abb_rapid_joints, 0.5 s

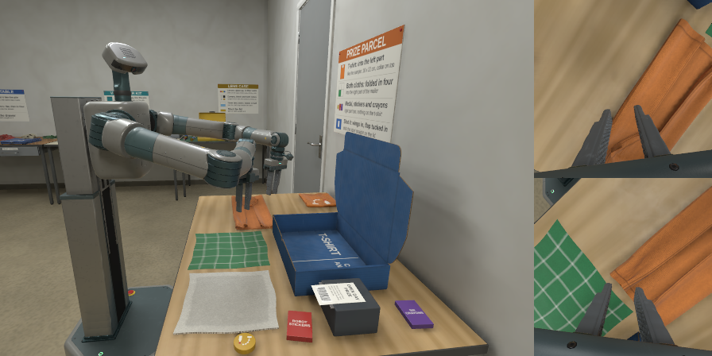R joints 76 30 -84 111 -99 95 -52, 525 -107 855, -6 -2 -100, 74 67 -6, 38. L joints 81 18 -86 73 -92 92 7, 678 87 860, -13 -1 -99, -73 -67 10, 38. Torso joints 678. Base. Camera 463 -1284 1302, 13 96 -26, 99 -13 1
T_ROB_R: MoveAbsJ [76.1,30.2,-84.1,111.3,-98.8,95.1,-52.0], vmax, fine, tool0;
T_ROB_R: g_MoveTo 37.8;
T_ROB_L: MoveAbsJ [81.1,18.5,-85.7,72.8,-92.3,92.4,6.6], vmax, fine, tool0;
T_ROB_L: g_MoveTo 37.5;
Set_torso [677.8];
Set_base [0.0,0.0,0.0];

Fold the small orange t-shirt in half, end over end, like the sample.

T_ROB_R: MoveAbsJ [75.9,31.0,-86.5,117.0,-103.7,92.8,-68.8], vmax, fine, tool0;
T_ROB_L: MoveAbsJ [80.7,10.0,-86.3,70.0,-95.4,90.5,33.6], vmax, fine, tool0;
Set_base [-0.1,0.0,0.0];
